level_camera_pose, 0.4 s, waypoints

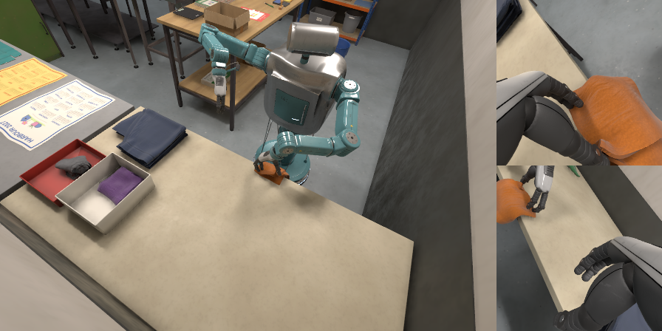R -75 713 911, 0 100 -3, -1 -3 -100, 60, tips 15 9 124, 21 85 125, 4 84 125. L 160 844 636, 26 95 -15, 84 -30 -45, 80, tips 15 0 126, 21 -90 127, 4 -100 125. Base. Camera 1684, 6 79 61, 100 -7 0
R481678478500600497499497400060t500500500i500500500m500500500 L540711409526595485584470455080t500500500i500500500m500500500 B500500500

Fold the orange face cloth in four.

L539712411532594486586465462053t500483501i500511499m500510500
